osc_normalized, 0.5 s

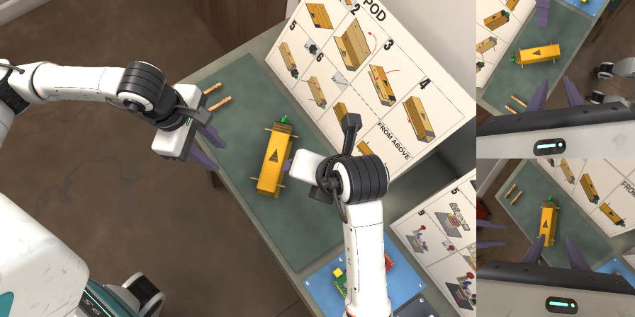R 538 -57 132, 13 35 -93, 40 -87 -27, 54. L 456 101 121, 16 -34 -92, -91 -42 -1, 39. Base. Camera 277 -145 940, 23 24 -94, 65 -76 -3

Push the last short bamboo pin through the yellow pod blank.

[-0.008, -0.008, 0.005, 0.000, 0.000, 0.000, 0.16, -0.001, 0.005, 0.013, 0.000, 0.000, 0.000, 0.38, 0.000, 0.000, 0.000]
